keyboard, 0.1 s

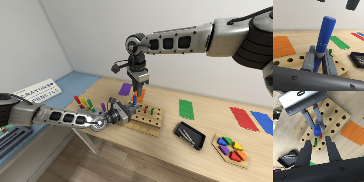R 3 286 335, 1 100 1, -48 0 88, 32. L -2 387 335, 76 16 62, 63 0 -77, 17. Base. Head 5 40. Camera 515, 0 65 76, 100 0 0

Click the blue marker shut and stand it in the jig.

L> a19 s9 q2 x17
